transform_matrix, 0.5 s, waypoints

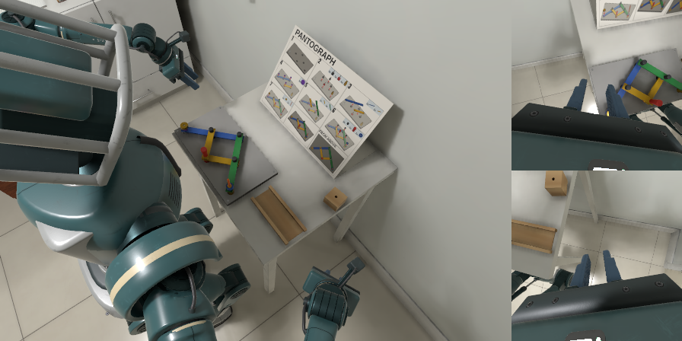R 343 -366 115, 46 20 -87, 42 -91 1, 24. L 376 365 174, 45 -21 -87, -43 -90 -1, 36. Base. Camera 119 -406 928, 26 43 -87, 82 -57 -4
right matrix: 0.785 0.419 0.457 0.343 0.366 -0.908 0.204 -0.366 0.500 0.007 -0.866 0.115; gripper: 0.024
left matrix: 0.780 -0.430 0.454 0.376 -0.375 -0.903 -0.211 0.365 0.500 -0.006 -0.866 0.174; gripper: 0.036
base: 0.000 0.000 0.000

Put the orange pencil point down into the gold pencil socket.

right matrix: 0.784 0.420 0.458 0.343 0.367 -0.907 0.205 -0.366 0.502 0.007 -0.865 0.115
left matrix: 0.784 -0.422 0.455 0.376 -0.368 -0.906 -0.207 0.368 0.500 -0.006 -0.866 0.174
